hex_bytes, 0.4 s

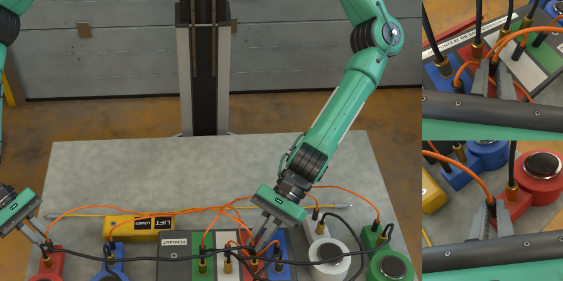R -375 1041 654, 70 53 -48, -56 -1 -83, 12. L 92 995 619, -55 53 -65, -76 1 65, 12. Base. Camera 1108, 0 73 68, 100 0 0

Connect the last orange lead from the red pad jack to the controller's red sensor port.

7A27EE84276E7C4862FFF7A482183F8907BC79DFFF800800800
